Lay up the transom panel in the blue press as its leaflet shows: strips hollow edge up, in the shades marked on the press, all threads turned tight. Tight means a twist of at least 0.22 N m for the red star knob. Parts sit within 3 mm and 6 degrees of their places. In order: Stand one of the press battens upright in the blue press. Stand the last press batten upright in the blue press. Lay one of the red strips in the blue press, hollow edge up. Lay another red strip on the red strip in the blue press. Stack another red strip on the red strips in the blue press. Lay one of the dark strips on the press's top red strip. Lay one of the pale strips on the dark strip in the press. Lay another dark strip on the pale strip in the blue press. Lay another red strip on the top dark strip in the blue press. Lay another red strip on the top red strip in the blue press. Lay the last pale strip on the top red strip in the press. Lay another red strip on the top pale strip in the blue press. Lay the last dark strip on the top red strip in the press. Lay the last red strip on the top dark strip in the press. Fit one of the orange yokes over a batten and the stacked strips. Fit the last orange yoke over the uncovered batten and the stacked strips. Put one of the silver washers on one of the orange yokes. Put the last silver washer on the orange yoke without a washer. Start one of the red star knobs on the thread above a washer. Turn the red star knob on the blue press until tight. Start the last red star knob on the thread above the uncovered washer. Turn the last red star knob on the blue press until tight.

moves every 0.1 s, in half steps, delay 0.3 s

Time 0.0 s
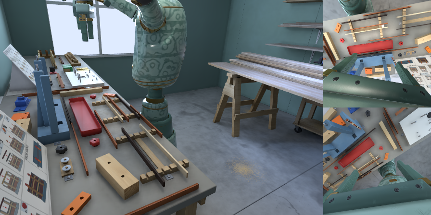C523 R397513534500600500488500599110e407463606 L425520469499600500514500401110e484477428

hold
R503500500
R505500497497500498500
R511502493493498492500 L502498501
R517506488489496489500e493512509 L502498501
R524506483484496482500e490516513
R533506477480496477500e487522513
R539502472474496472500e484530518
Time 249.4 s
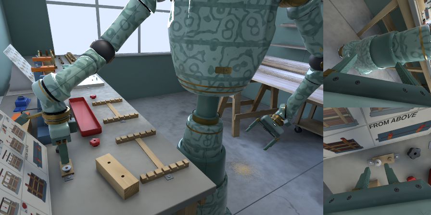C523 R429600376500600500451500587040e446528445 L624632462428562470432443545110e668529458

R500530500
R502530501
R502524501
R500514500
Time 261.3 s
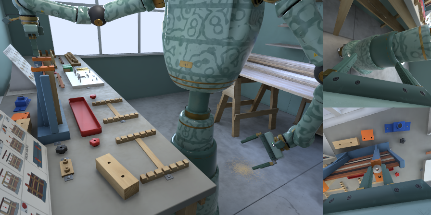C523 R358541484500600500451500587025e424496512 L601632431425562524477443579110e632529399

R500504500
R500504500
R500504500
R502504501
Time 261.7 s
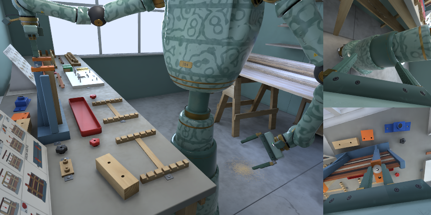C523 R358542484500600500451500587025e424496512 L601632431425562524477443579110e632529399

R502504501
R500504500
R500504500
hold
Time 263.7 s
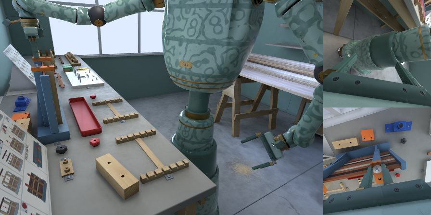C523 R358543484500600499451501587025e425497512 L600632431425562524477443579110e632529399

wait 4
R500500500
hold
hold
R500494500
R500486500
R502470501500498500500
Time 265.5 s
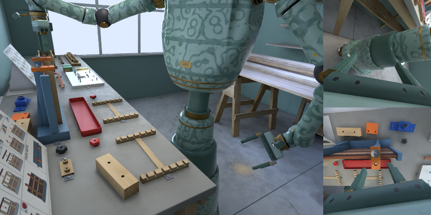C523 R368537492502600494432506573061e427498526 L600632431425562524477443579110e632529399

R541586565502460504500e559556538
R538586568505462504500e561556530
R537586567506462505500
R538586565505462507500
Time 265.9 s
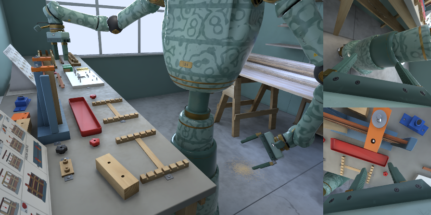C523 R379551504503600493411506546061e438506543 L600632431425562523477443579110e632529399

R536586564505462507500
R535584566505462504500
R535584566506460502500
R537584567504460501500
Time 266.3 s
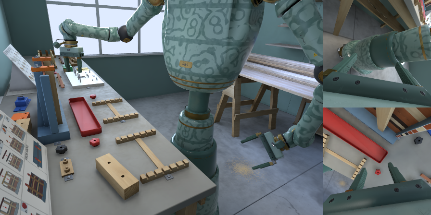C523 R386569518501600495402502519061e451517548 L600632431425562524477443579110e632529399

R533582564503462502500
R532578560503464502500e535518504
R526568554504468501500e527514501
R519546538503476500500
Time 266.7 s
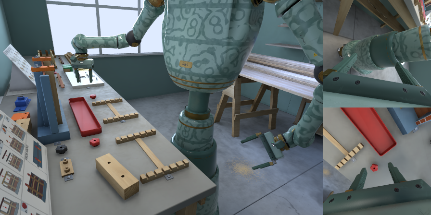C523 R393587532501600498400500491061e462523552 L600632431425562524477443579110e632529399

R510526520502486501500
R504510508
hold
hold
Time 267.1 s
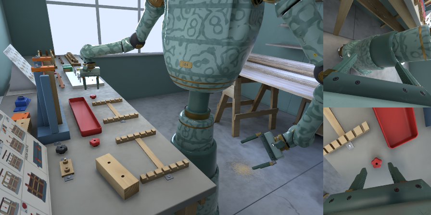C523 R398600542500600500404500470061e467526552 L600632431425562524477443579110e632529399

hold
hold
R500502500500502500492
R500508500500506500500
R500518500500512500500
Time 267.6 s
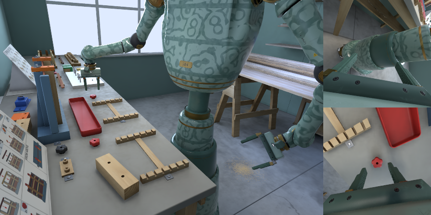C523 R398600542500600500405500469061e468526553 L600632431425562524477443579110e632529399

R500526500500514500500
R500530500500512500500
R500532500500508500500
R500532500
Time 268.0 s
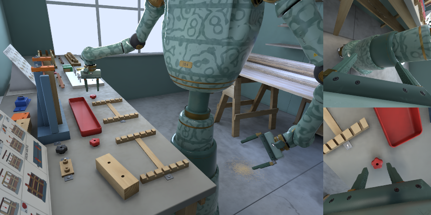C523 R398603543500600500403500475053e468527552 L601632431425562524477443579110e632529399

R500530500
R500522500
R502514501
hold
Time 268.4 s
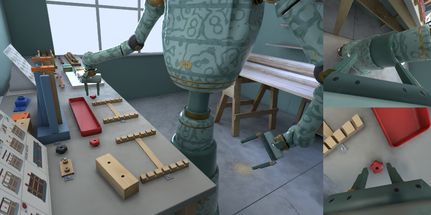C523 R398610543500600500402500480053e466528548 L600632431425562524477443579110e632529399

hold
R500500500
hold
R500500500500500500460
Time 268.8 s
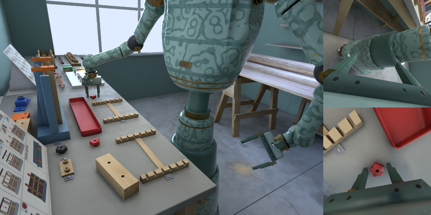C523 R398613543500600500402500480053e465529547 L600632431425562524477443579110e632529399

R500498500500500500460
R500498500500500500460
hold
hold
hold
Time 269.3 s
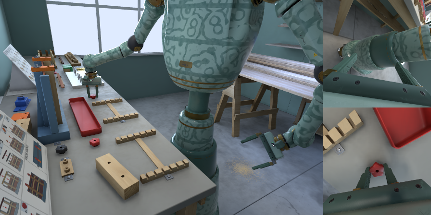C523 R398613543500600500402500480036e465529546 L600632431425562524477443579110e632529399

R500494500
R500486500
R498468499
R495450496500496500500
R489432489501486498500
R478422480502476497500
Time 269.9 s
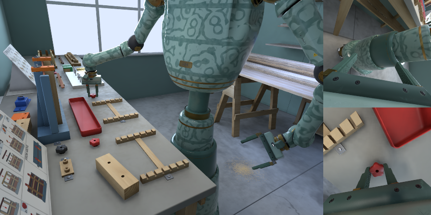C523 R398611543500600500402500480036e466529547 L600632431425562524477443579110e632529399

R465414470502466497500e468476505
R458410462504458495500
R454408459505452497500
R452406457505452497500
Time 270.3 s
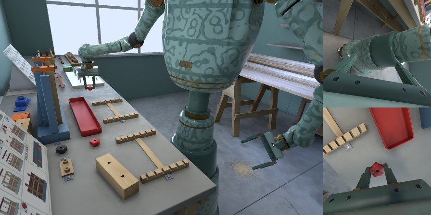C523 R395596540500600502405501468036e465525552 L601632431425562523477443579110e632529399

R453406456502452497500
R455408454502450497500
R454410451500446497500
R457412448498446496500e445460472
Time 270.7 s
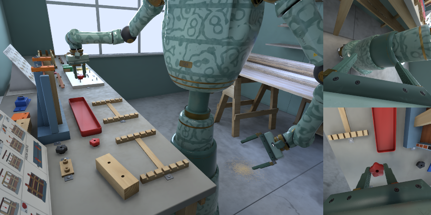C523 R386576531501600506422504438036e455518552 L600632431425562524477443579110e631529399

R458412447495446496500e447462466
R458412447495444496500e448460462
R458412447495444496500e449458455
R458412447495444496500e452460445
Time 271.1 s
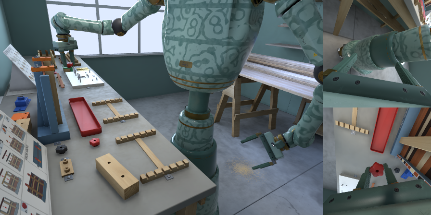C523 R376558520501600506451506413036e443509548 L600632431425562524477443579110e631529399

R456412445494444498500e452462435
R459418442494444498500
R463440433496444499500e464468423
R468466424496446502500e472476425
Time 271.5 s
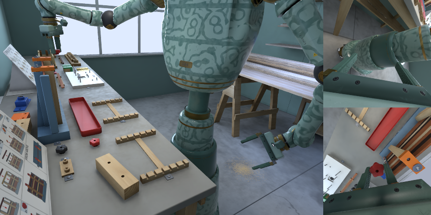C523 R368539509502600504491504400036e432500538 L600632431425562524477443579110e631529399

R477500419496450505500
R484524419495456506500
R490536441496470505500
R495536468498484503500
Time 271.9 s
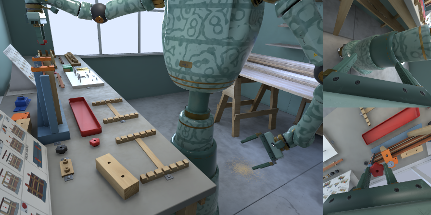C523 R360529495502600502531501405036e425493522 L600632431425562524477443579110e632529399

R499526489
R500516497
hold
hold
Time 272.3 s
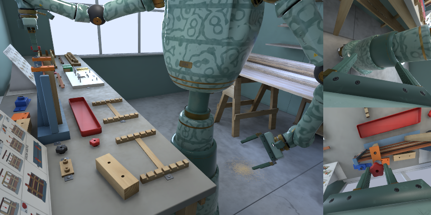C523 R359535485500600500549500413036e424495512 L600632431425562524477443579110e632529399

hold
hold
hold
hold
hold
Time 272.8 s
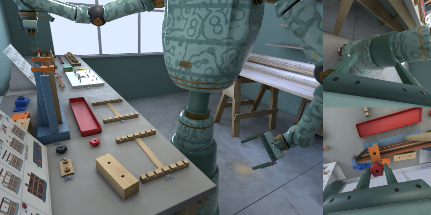C523 R358537485500600500549500413036e424496512 L600632431425562524477443579110e632529399

R501502498502498501500
hold
R501504498
R500506500
R500510500
R500512500
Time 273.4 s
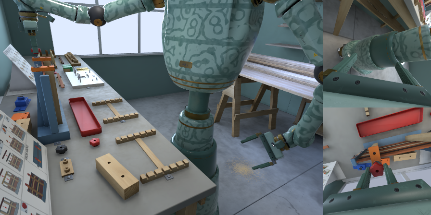C523 R359537484499600500550501413036e424497512 L600632431425562524477443579110e632529399

R500510500
R500506500
R500504500
hold
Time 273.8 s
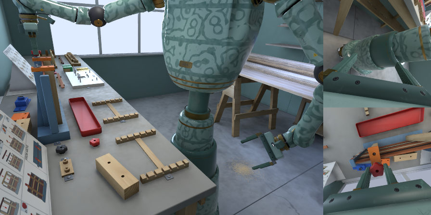C523 R358539484499600501550501413036e425497512 L600632431425562524477443579110e632529399

hold
R500504500500544500500
R502504501500590500500
R502504501500612500500
R502504501500614500500
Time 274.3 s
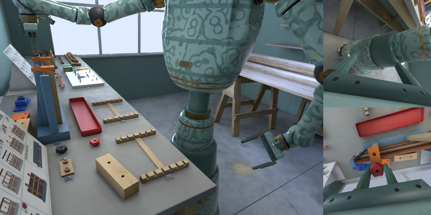C523 R358540484499600500549501413036e425497512 L601632431425562524477443579110e632529399

R502504501500614500500
R502504501500614500500
R502504501500614500500
R502504501499614502500
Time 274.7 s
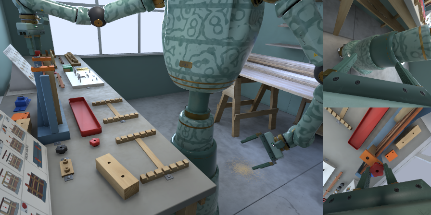C523 R358540484499600501480500402036e425497511 L600632431425562524477443579110e632529399

R502504501499614502500
R504504501499616502500
R504504501499616502500
R504504501500614500500
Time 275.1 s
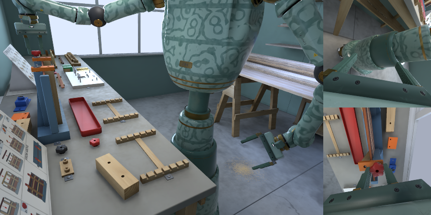C523 R358540484500600501415500448036e425497511 L600632431425562524477443579110e632529399

R504504501500614500500
R504504501500612500500
R504504501500614500500e505510497
R504504501500614500500
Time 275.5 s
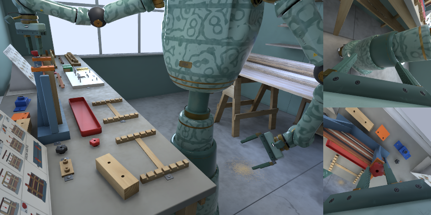C523 R358540484500600500404500529036e425498511 L600632431426562524477443579110e632529399

R506506499500614500500
R506506499500612500500
R506506499500614500500
R504506498500614500500
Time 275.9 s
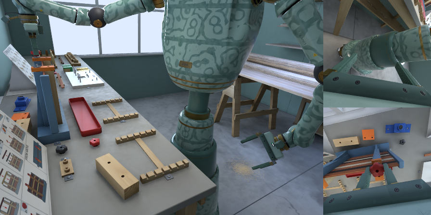C523 R358540484500600500456500590036e425498510 L600632431426562524477443579110e632529399

R504506498500614500500
R504506498500614500500
R504506498500614500500
R504506498500608500500
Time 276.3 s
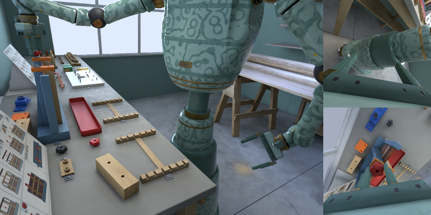C523 R358540484500600500536500593036e425499510 L600632431425562524477443579110e632529399

R503506500500592500500
R503506500500566500500
R503506500500538500500
hold
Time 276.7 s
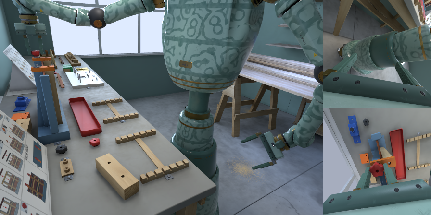C523 R358540484500600500593500538036e425499509 L600632431425562524477443579110e632529399

hold
hold
R500500500
hold
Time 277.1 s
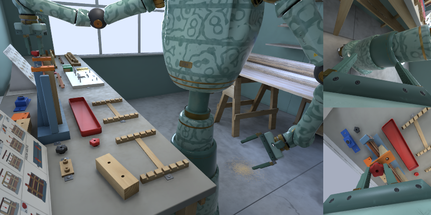C523 R358540484500600500600500507036e425499509 L600632431425562524477443579110e632529399

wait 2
R503502500500456500513
R503504500500414500500
R503504500502394501500
R502500501500394500500
R500500500500394500500
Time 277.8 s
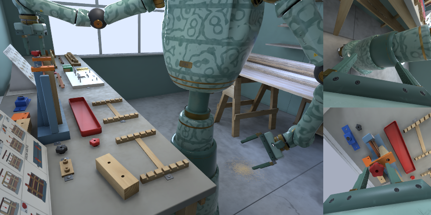C523 R359540484500600500596500528049e425499509 L600632431425562524477443579110e632529399

R500500500500394500500
R500500500500394500500
R500498500501394498500
R500498500501394498500
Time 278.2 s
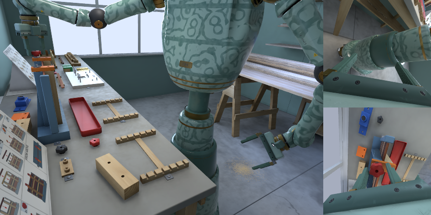C523 R359541484499600500549500587049e425499510 L600632431425562524477443579110e632529399

R500500500500392500500
R502500501500394500500
R502500501500394500500
R500498500500394500500
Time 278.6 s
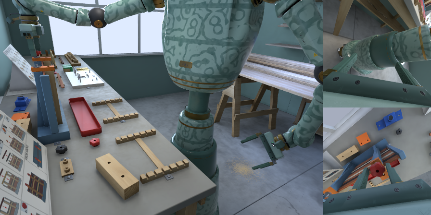C523 R359540484500600500473499596049e425499510 L600632431425562524477443579110e632529399

R500498500500394500500
R500500500500392500500
R500500500502394501500
R500500500502394501500
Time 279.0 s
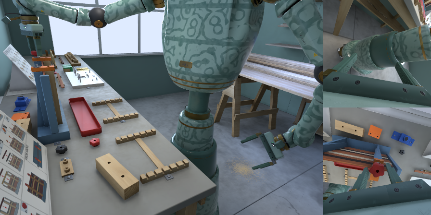C523 R359540484500600500413500550049e425498511 L600632431425562524477443579110e632529399

R500500500500392500500
R500500500501394498500
R499498502500394500500
R500498500500394500500
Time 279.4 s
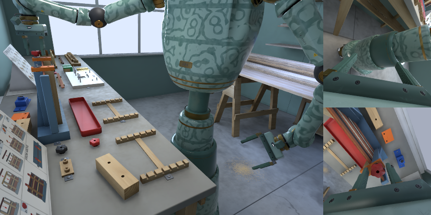C523 R359541484499600501403499474049e425498512 L600632431425562524477443579110e632529399

R502498501500396500500
R502500501500416500500
R500500500500438500500
R500500500500468500500
